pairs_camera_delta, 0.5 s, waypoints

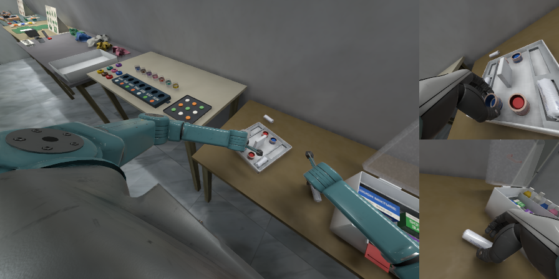R 441 187 573, 7 38 92, 98 16 -14, 40, tips 16 19 124, 21 75 126, 4 75 125. L 170 33 693, 14 57 81, -32 80 -50, 30, tips 14 -25 124, 21 -69 125, 4 -70 125. Base. Camera 592, 0 -64 -77

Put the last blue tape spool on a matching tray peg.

R: position x=+0 y=+6 z=+8 rotation rx=+0.1 ry=+0.1 rz=+0.0 thumb thumb_x=+0 thumb_y=-1 thumb_z=+0 index index_x=+0 index_y=-1 index_z=+0 middle middle_x=+0 middle_y=+0 middle_z=+0 | L: position x=+4 y=+6 z=+12 rotation rx=-4.7 ry=-5.3 rz=+4.3 grip=-15 thumb thumb_x=+1 thumb_y=-10 thumb_z=-2 index index_x=-1 index_y=+7 index_z=-2 middle middle_x=+0 middle_y=+3 middle_z=-1
